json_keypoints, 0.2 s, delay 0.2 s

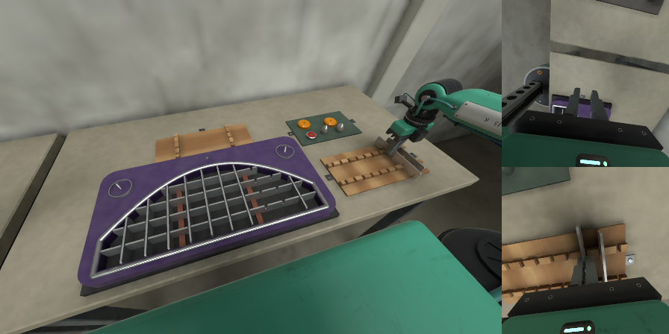R 425 -631 882, 0 1 -100, 0 -100 -1, 3. L 414 481 1107, 0 0 -100, 100 0 0, 22. Base. Head -17 50. Camera 126 -23 1344, 61 -19 -77, -29 -96 0
{"right": {"points": [424.3, -631.4, 1002.4, 424.9, -619.1, 882.4, 424.9, -642.5, 882.3]}, "left": {"points": [414.0, 480.8, 1226.8, 435.1, 481.1, 1106.9, 393.4, 481.0, 1106.8]}, "base": [0.0, 0.0, 0.000], "head": [-0.296, 0.874]}

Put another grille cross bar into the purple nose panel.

{"right": {"points": [424.1, -631.6, 1024.4, 424.8, -620.7, 904.4, 424.9, -641.2, 904.3]}, "left": {"points": [413.9, 481.1, 1226.9, 435.0, 481.2, 1106.9, 393.3, 481.1, 1106.8]}}
